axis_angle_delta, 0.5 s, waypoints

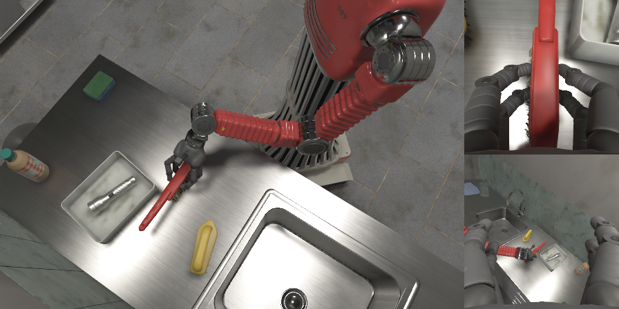R 447 -65 1573, 18 95 -26, 94 -9 33, 126, tips 18 -74 147, 18 74 147, -18 74 147, -18 -74 147. L 583 283 953, 45 46 -76, 71 -70 0, 30, tips 18 27 146, 18 -19 146, -18 -14 144, -18 17 145. Camera 487 615 2107, -7 -31 -95, -98 21 0

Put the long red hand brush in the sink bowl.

right position: 0.0 0.0 0.0
left position: 0.1 -0.1 2.9; gripper: 1.5; thumb: 0.0 -2.6 -1.1; index: 0.0 3.7 -2.1; middle: 0.0 2.8 -1.5; ring: 0.0 -3.2 -1.7
